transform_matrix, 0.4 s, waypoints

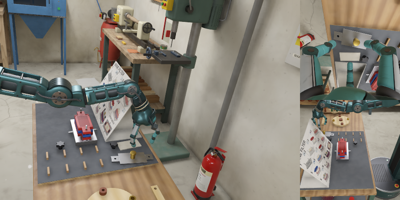R 730 -105 120, 0 0 -100, -89 46 0, 82, tips 0 -49 153, 43 25 153, -43 25 153. Base. Camera 304 -897 757, 44 78 -44, 90 -42 14
matrix: -0.458 -0.889 0.000 0.730 -0.889 0.458 0.002 -0.105 -0.002 0.001 -1.000 0.120; gripper: 0.082; thumb: 0.000 -0.049 0.153; index: 0.043 0.025 0.153; middle: -0.043 0.025 0.153
base: 0.000 0.000 0.000

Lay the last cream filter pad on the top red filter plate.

matrix: -0.458 -0.889 0.001 0.730 -0.889 0.458 0.002 -0.105 -0.002 0.000 -1.000 0.088; thumb: 0.000 -0.050 0.153; index: 0.043 0.025 0.152; middle: -0.042 0.025 0.152
